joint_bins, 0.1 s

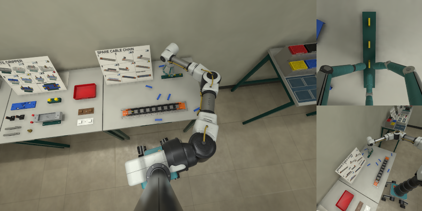R joints 78 38 -93 70 84 -78 -108, 684 -315 44, 0 0 -100, -77 63 0, 19, tips 0 -15 199, 14 8 199, -14 8 199. Torso joints 447. Base. Camera 36 -25 1096, 34 -10 -93, -28 -96 0

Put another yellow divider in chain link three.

127 128 128 128 128 129 128 28 128 128 128 128 128 128 128 128 128 128 128 128 128
